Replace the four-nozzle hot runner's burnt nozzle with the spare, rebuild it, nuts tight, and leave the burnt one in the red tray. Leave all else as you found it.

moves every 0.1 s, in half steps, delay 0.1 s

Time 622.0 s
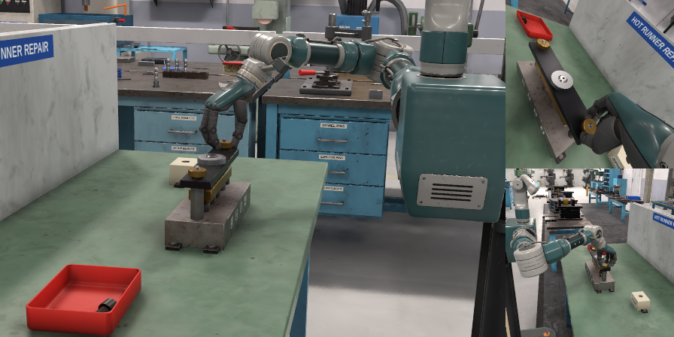C514 R489579619500600499402500479022t514529624i522565626m504567626r488560622l472562610e582538668

R498500499501604498500
R498500499502608497500t503526490i499486495e427438480
R500500500499612497500t502520494i499489497m500491497
R500502500499612497500e405426456
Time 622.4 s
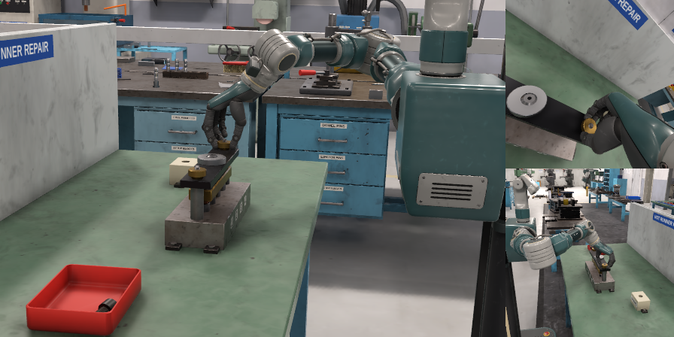C514 R488579619500600499412500548021t515529624i522565625m504567625r488560622l472562610e568528664

R502502501499612497500t503521493
R502502501502606497500t503523492i499489496e411440446
R502502501502598497500t503521493i499490497
R504500500500594496500t503524491i499488496e434470454
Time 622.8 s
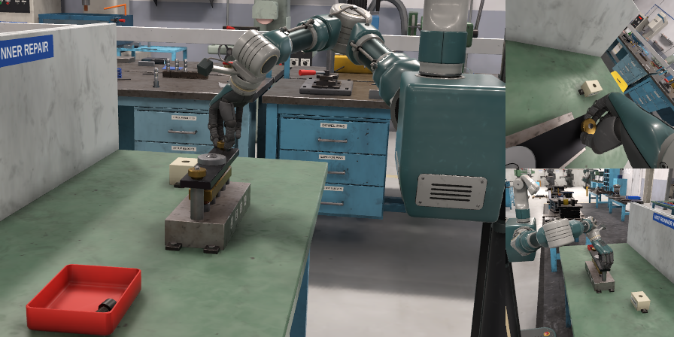C514 R488579619499600500468500595022t514528624i522564625m504566625r488560622l472562610e550516654

R506500502499594497500t505527490i498487496m501489496
R506500502499594497500t506530488i498486495e451484462
R507500500499588497500e462476462
R508500498498558499500t508530488
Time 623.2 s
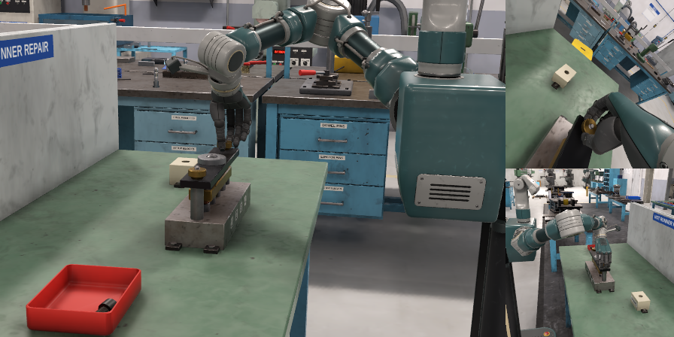C514 R487579620500600500530500595021t511529624i522563625m505567625r488560622l472562610e540512646

R509500496498526499500t510530488m499487495
hold
Rt513530488
hold
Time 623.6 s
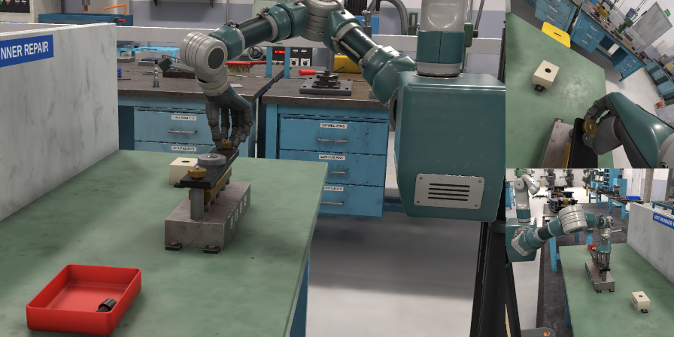C514 R487579620500600500546500589021t510529624i522562625m504568625r488560622l472562610e539511645

R509500496498516499500
R511500497498538499500e489500491
R509500496498544499500t513531488i498488496m500486495e490494486
R509500496498530499500e494494491
Rt515531488
